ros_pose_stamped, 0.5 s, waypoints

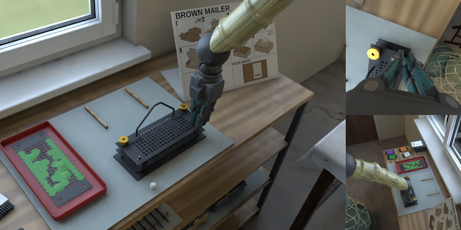R 616 -335 88, 0 0 -100, -98 20 0, 11. Base. Camera 283 406 798, 37 -65 -66, -82 -57 9
pose: {position: {x: 0.6161, y: -0.3350, z: 0.0884}, orientation: {x: -0.634, y: 0.773, z: 0.001, w: 0.002}}
gripper: {position: 0.0105}
base: {forward: 0.0000, left: 0.0000, turn_left: 0.000}

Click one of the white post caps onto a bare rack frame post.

pose: {position: {x: 0.6162, y: -0.3352, z: 0.0811}, orientation: {x: -0.634, y: 0.773, z: 0.001, w: 0.002}}
gripper: {position: 0.0001}
